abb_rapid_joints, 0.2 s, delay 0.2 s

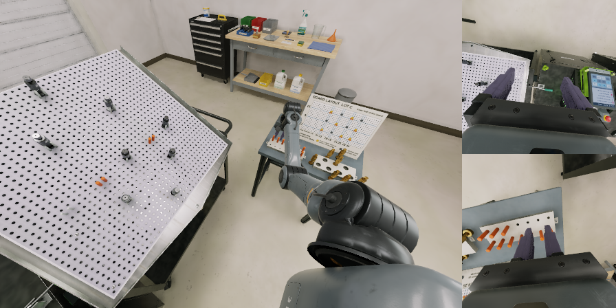R joints 18 31 64 71 0 -103 22, 280 -785 931, 8 -3 -100, 100 -1 8, 24. L joints -11 146 40 115 -75 55 149, 384 261 1338, 0 0 -100, 0 100 0, 94. Torso joints 484. Base. Head -60 52. Camera 198 -65 1611, 31 -53 -79, -86 -51 0
T_ROB_R: MoveAbsJ [17.7,31.3,64.4,70.7,0.5,-102.7,21.6], vmax, fine, tool0;
T_ROB_R: g_MoveTo 24.4;
T_ROB_L: MoveAbsJ [-11.2,145.5,39.9,114.5,-74.9,55.2,148.8], vmax, fine, tool0;
T_ROB_L: g_MoveTo 94.0;
Set_torso [484.4];
Set_base [0.0,0.0,0.0];
Set_head [-59.6,52.3];

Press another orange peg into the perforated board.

T_ROB_R: MoveAbsJ [10.7,32.1,72.0,69.4,-1.3,-102.5,16.2], vmax, fine, tool0;
T_ROB_L: MoveAbsJ [-11.2,145.6,39.8,114.5,-74.9,55.2,148.8], vmax, fine, tool0;
Set_head [-59.5,52.3];
